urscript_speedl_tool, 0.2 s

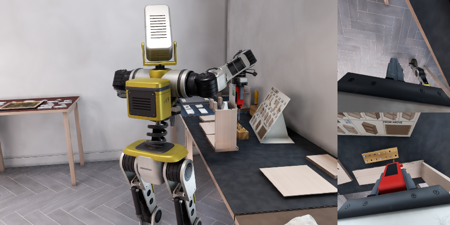R 409 371 1743, 0 100 -1, 15 -1 -99, 42. L 5 556 1827, 0 100 0, 72 0 -69, 0. Base. Camera 1432, -1 25 97, 100 3 0

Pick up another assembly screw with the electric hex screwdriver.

speedl(in_tool([0.030, -0.056, 0.109, -0.02, -0.01, 0.17]), a=5) # right
rq_move(181) # right
speedl(in_tool([0.000, 0.000, 0.000, 0.00, 0.00, 0.00]), a=5) # left
rq_move(255) # left
set_base([0.000, 0.000, 0.00])
